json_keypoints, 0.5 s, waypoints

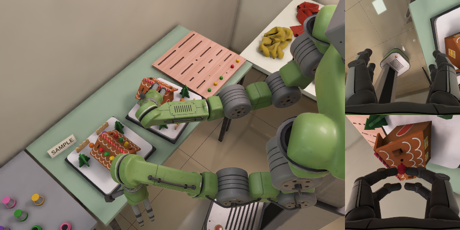R 608 -94 130, 33 -75 -57, 44 66 -61, 12, tips 18 -15 130, 18 13 130, -18 11 129, -18 -10 129. L 460 338 135, 0 0 -100, 74 -67 0, 126, tips 18 74 147, 18 -74 147, -18 -74 147, -18 74 147. Base. Camera 236 586 1100, 21 -52 -83, -92 -38 0
{"right": {"points": [567.8, -4.2, 198.0, 600.7, -105.0, 139.4, 615.1, -83.6, 119.8], "thumb": [18.3, -15.5, 130.4], "index": [18.4, 12.9, 130.4], "middle": [-18.4, 10.9, 129.0], "ring": [-18.4, -10.2, 128.7]}, "left": {"points": [460.2, 338.3, 255.2, 514.2, 288.7, 135.3, 406.0, 386.9, 135.0], "thumb": [18.4, 74.0, 146.6], "index": [18.4, -74.1, 146.5], "middle": [-18.4, -74.1, 146.5], "ring": [-18.4, 74.1, 146.5]}, "base": [0.0, 0.0, 0.000]}

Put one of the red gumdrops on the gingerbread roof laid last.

{"right": {"points": [570.9, -10.7, 190.5, 606.2, -107.9, 128.8, 615.2, -94.8, 116.6], "thumb": [18.3, -13.6, 129.5], "index": [18.4, 9.3, 128.7], "middle": [-18.4, 11.1, 129.0], "ring": [-18.4, -10.3, 128.6]}, "left": {"points": [460.2, 338.0, 255.2, 514.2, 288.5, 135.3, 406.0, 386.8, 135.1]}}
